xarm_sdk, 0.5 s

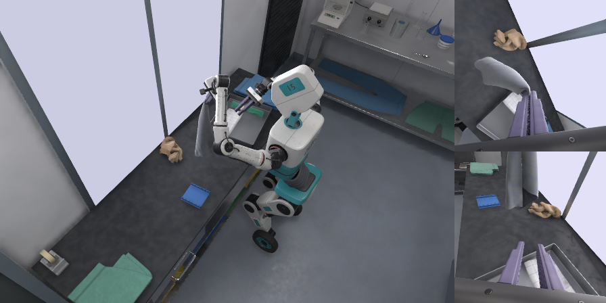R 446 -39 222, 32 76 -57, 92 -39 0, 26. L 488 221 478, 47 -20 -86, 83 -22 50, 2. Base. Camera -290 1231 1639, 33 -53 -78, -81 -58 6
right.set_servo_cartesian([445.8, -39.2, 221.9, 179.7, -55.0, 67.5])
right.set_gripper_position(170)
left.set_servo_cartesian([488.4, 221.1, 477.6, 149.6, 3.6, 73.1])
left.set_gripper_position(13)
base.move(0.0, 0.0, 0.0)

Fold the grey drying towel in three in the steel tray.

left.set_servo_cartesian([487.9, 214.7, 476.6, 150.1, 4.5, 74.7])
left.set_gripper_position(16)
